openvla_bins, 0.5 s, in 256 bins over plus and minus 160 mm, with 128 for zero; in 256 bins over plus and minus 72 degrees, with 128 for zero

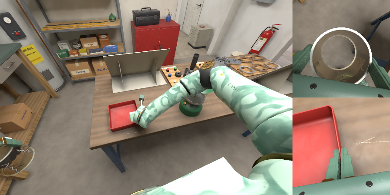R -45 95 669, -17 7 98, 96 -21 18, 3. L -506 189 382, -22 41 89, 82 -42 39, 103. Base. Head -20 47. Camera 1444, 0 -68 -73

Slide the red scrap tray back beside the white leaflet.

85 97 157 127 119 118 1 128 128 128 128 128 128 217 128 128 128 128 128
